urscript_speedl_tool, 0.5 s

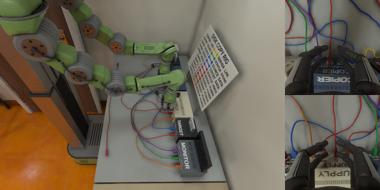R 162 804 569, -10 100 0, 0 0 100, 21, tips 18 -19 146, 18 18 147, -18 19 147, -18 -21 147. L 155 805 803, -6 100 0, -2 0 100, 20, tips 18 18 146, 18 -18 146, -18 -22 147, -18 18 146. Base. Camera 1677, 2 77 63, 100 -2 0

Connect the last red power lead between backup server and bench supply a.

speedl(in_tool([0.128, -0.130, 0.000, -0.06, -0.04, 0.70]), a=5) # right
rq_move(190) # right
set_thumb([0.000, -0.009, 0.000]) # right
set_index([0.000, 0.011, 0.000]) # right
set_middle([0.000, 0.008, 0.000]) # right
set_ring([0.000, -0.010, 0.000]) # right
speedl(in_tool([0.125, 0.117, -0.006, 0.06, -0.03, -0.71]), a=5) # left
rq_move(187) # left
set_thumb([0.000, 0.011, 0.000]) # left
set_index([0.000, -0.012, 0.000]) # left
set_middle([0.000, -0.006, 0.000]) # left
set_ring([0.000, 0.010, 0.000]) # left
set_base([0.000, 0.000, 0.000])
